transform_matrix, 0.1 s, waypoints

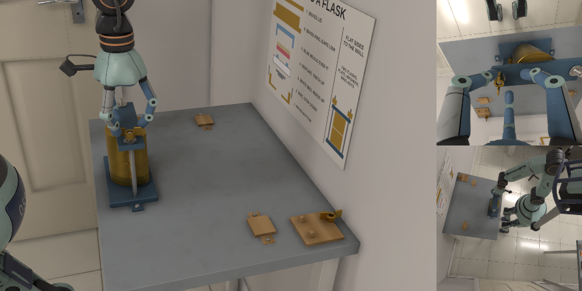R 288 -5 179, 1 0 -100, 58 81 0, 46, tips 0 -31 146, 27 15 146, -27 15 147. Base. Camera 245 -788 605, 24 82 -53, 96 -27 3
matrix: -0.814 0.581 0.005 0.288 0.581 0.814 -0.001 -0.005 -0.005 0.002 -1.000 0.179; gripper: 0.046; thumb: 0.000 -0.031 0.146; index: 0.027 0.015 0.146; middle: -0.027 0.015 0.147
base: 0.000 0.000 0.000

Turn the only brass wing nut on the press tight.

matrix: -0.813 0.582 0.008 0.296 0.582 0.813 0.004 0.017 -0.004 0.008 -1.000 0.179; index: 0.027 0.016 0.146
